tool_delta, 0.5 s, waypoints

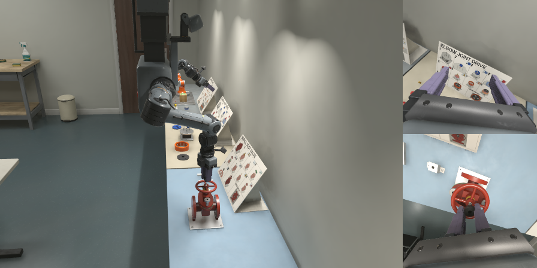R 48 807 1251, 0 100 0, 60 0 -80, 24. L 82 647 2260, 69 64 34, 45 0 -89, 94. Base. Camera 1856, 1 42 91, 100 -3 0

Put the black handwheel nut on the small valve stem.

R501501507501501500476 L500500500 B500500500
